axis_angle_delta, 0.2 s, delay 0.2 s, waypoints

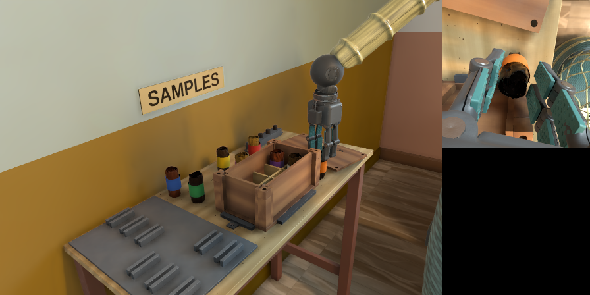R 556 -314 82, 0 0 -100, -97 23 0, 40. Camera 125 539 507, 65 -65 -40, -73 -68 -6

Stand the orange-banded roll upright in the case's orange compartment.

position: 0.0 0.1 1.7; rotation: 0.02 -0.21 -0.98 0.2; gripper: 3.8
